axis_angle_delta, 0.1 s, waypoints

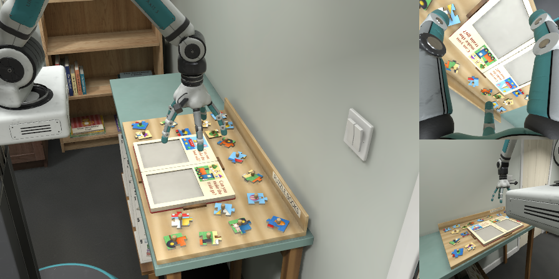R 499 -96 231, 0 0 -100, 0 100 0, 158, tips 0 -90 147, 85 -28 147, 53 73 147, -53 73 147, -85 -28 147. Base. Camera 228 -1215 911, 24 82 -53, 96 -27 1

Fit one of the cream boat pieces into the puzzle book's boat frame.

position: 0.1 -0.2 -0.2; rotation: 0.19 -0.98 0.02 0.1; gripper: 15.5; thumb: 0.0 0.6 0.0; index: -0.6 0.2 0.0; middle: -0.3 -0.5 0.0; ring: 0.3 -0.5 0.0; little: 0.6 0.2 0.0
base: 0.0 0.0 0.0
